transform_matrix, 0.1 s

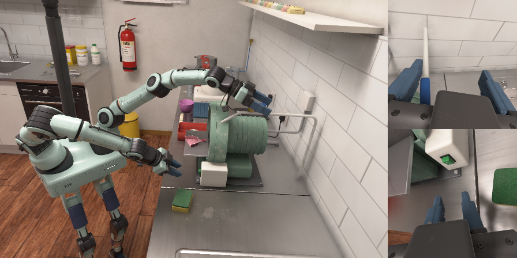R 431 220 86, 20 72 -67, 75 -55 -37, 31. L 636 480 379, 80 47 -38, 51 -86 0, 94. Camera 1063 -332 751, -62 62 -49, 69 72 5
right matrix: 0.634 0.747 0.199 0.431 0.425 -0.552 0.717 0.220 0.645 -0.370 -0.668 0.086; gripper: 0.031
left matrix: 0.327 0.506 0.798 0.636 0.194 -0.863 0.467 0.480 0.925 0.003 -0.381 0.379; gripper: 0.094

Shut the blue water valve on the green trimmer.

right matrix: 0.640 0.744 0.193 0.426 0.426 -0.553 0.716 0.194 0.639 -0.376 -0.671 0.097; gripper: 0.071
left matrix: 0.330 0.452 0.829 0.645 0.182 -0.892 0.414 0.466 0.926 0.014 -0.376 0.380
